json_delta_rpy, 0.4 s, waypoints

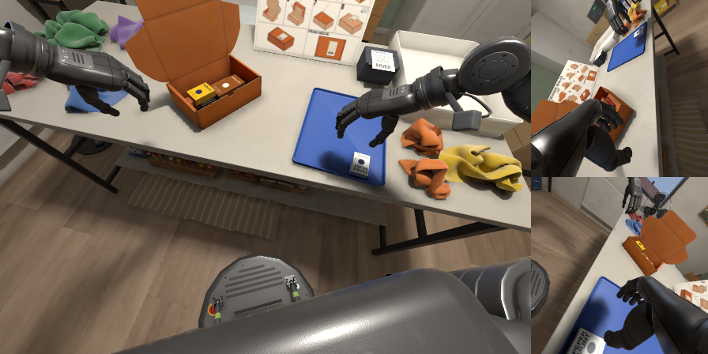R 386 -312 894, 1 0 -100, 58 82 0, 62, tips 15 8 125, 21 84 125, 4 85 125, -13 85 122, -28 87 109. L 537 194 932, 23 4 -97, -18 98 0, 42, tips 15 -18 124, 21 -75 125, 4 -75 125, -12 -75 121, -28 -77 109. Base. Camera 143 -18 1246, 46 -14 -88, -22 -97 4

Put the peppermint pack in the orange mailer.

{"right": {"position": {"x": -32.3, "y": -41.0, "z": -29.4}, "rotation": {"roll": -0.3, "pitch": 0.1, "yaw": 3.1}, "thumb": {"thumb_x": 0.1, "thumb_y": 0.1, "thumb_z": 0.0}, "index": {"index_x": 0.0, "index_y": 0.2, "index_z": 0.0}, "middle": {"middle_x": 0.1, "middle_y": -0.5, "middle_z": 0.0}, "ring": {"ring_x": 0.0, "ring_y": 0.2, "ring_z": 0.0}, "little": {"little_x": 0.1, "little_y": 0.0, "little_z": 0.0}}, "left": {"position": {"x": -0.4, "y": -0.1, "z": 0.3}, "thumb": {"thumb_x": 0.1, "thumb_y": 0.2, "thumb_z": 0.0}, "index": {"index_x": 0.0, "index_y": -0.1, "index_z": 0.0}, "middle": {"middle_x": 0.0, "middle_y": 0.6, "middle_z": 0.0}, "ring": {"ring_x": 0.0, "ring_y": -0.1, "ring_z": 0.0}, "little": {"little_x": -0.1, "little_y": -0.1, "little_z": 0.0}}, "base": {"forward": 0.2, "left": -0.2, "turn_left": 0.0}}
